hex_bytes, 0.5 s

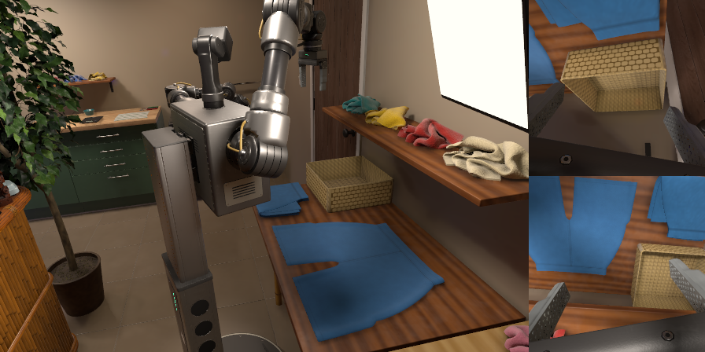R 163 204 1273, 0 100 0, -48 0 88, 110. L -16 492 1630, 61 79 -7, 23 -9 97, 110. Base. Camera 822, -2 40 92, 100 6 0

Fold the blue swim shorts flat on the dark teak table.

8008008008008008000008496D9BE56A55F5864000800800800
